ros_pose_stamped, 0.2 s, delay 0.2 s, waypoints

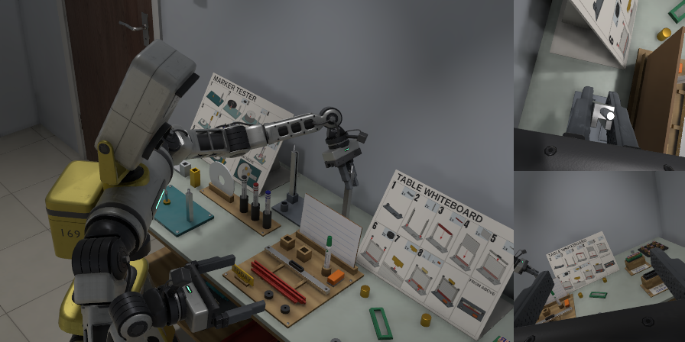R 345 -298 480, 81 58 -7, 57 -82 -9, 110. L 558 477 193, 39 -32 -87, -64 -77 0, 16. Base. Camera 468 -1180 1310, -10 83 -55, 99 13 2
right_pose: {position: {x: 0.3447, y: -0.2981, z: 0.4799}, orientation: {x: -0.707, y: -0.189, z: -0.639, w: 0.237}}
right_gripper: {position: 0.1100}
left_pose: {position: {x: 0.5578, y: 0.4767, z: 0.1933}, orientation: {x: 0.909, y: -0.328, z: 0.244, w: 0.087}}
left_gripper: {position: 0.0156}
base: {forward: 0.0000, left: 0.0000, turn_left: 0.000}

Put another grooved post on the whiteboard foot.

right_pose: {position: {x: 0.3444, y: -0.2981, z: 0.4796}, orientation: {x: -0.707, y: -0.189, z: -0.639, w: 0.238}}
left_pose: {position: {x: 0.5584, y: 0.4764, z: 0.1869}, orientation: {x: 0.907, y: -0.334, z: 0.240, w: 0.090}}
left_gripper: {position: 0.0000}
base: {forward: -0.0001, left: 0.0000, turn_left: 0.000}
